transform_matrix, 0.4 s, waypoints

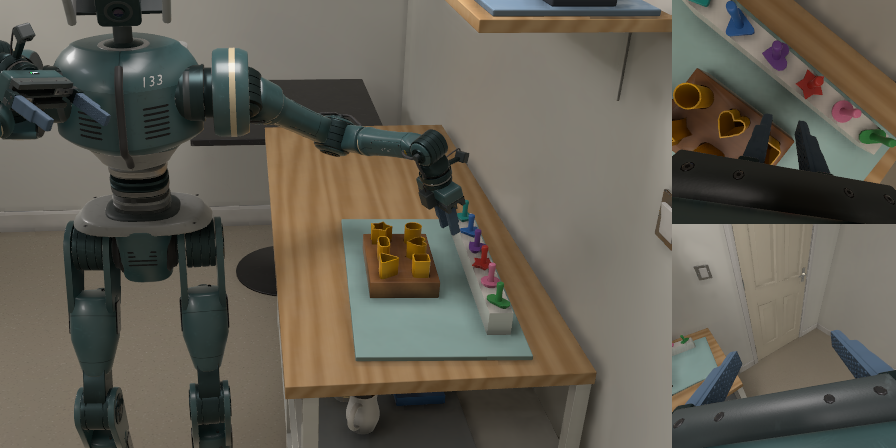R 446 -26 1347, 61 72 -32, 79 -57 23, 110. L 109 683 967, -13 32 -94, 93 38 0, 29. Base. Camera 1718 244 1797, -89 10 -45, 10 99 2
right matrix: 0.012 0.792 0.611 0.446 0.395 -0.565 0.724 -0.026 0.919 0.232 -0.320 1.347; gripper: 0.110
left matrix: -0.357 0.926 -0.126 0.109 0.870 0.378 0.315 0.683 0.340 0.003 -0.941 0.967; gripper: 0.029
base: 0.000 0.000 0.000

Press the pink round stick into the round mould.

right matrix: 0.012 0.791 0.611 0.447 0.395 -0.565 0.724 -0.026 0.919 0.232 -0.320 1.347
left matrix: -0.044 0.999 -0.007 0.192 0.935 0.044 0.353 0.756 0.352 0.009 -0.936 0.946; gripper: 0.030
